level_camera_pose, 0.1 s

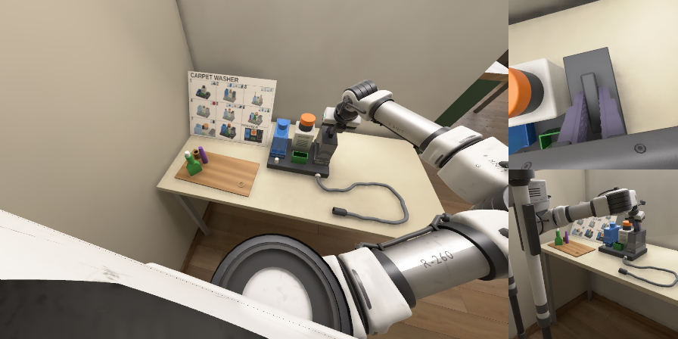R 304 439 530, 11 88 46, 97 0 -23, 15. Base. Camera 1379, 0 80 60, 100 0 0
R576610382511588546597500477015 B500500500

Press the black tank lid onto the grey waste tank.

R576610383511588546597500477029
